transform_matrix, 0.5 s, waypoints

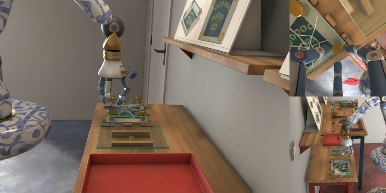R 436 72 79, -1 0 -100, -95 -32 1, 38, tips 0 -27 146, 23 13 147, -23 13 147. Base. Camera 462 -717 342, 11 95 -29, 99 -10 6
matrix: 0.325 -0.946 -0.007 0.436 -0.946 -0.325 0.005 0.072 -0.007 0.005 -1.000 0.079; gripper: 0.038; thumb: 0.000 -0.027 0.146; index: 0.023 0.013 0.147; middle: -0.023 0.013 0.147
base: 0.000 0.000 0.000

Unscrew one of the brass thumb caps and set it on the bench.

matrix: 0.326 -0.945 -0.002 0.435 -0.945 -0.326 -0.002 0.073 0.001 0.003 -1.000 0.051; index: 0.024 0.014 0.147; middle: -0.023 0.014 0.147
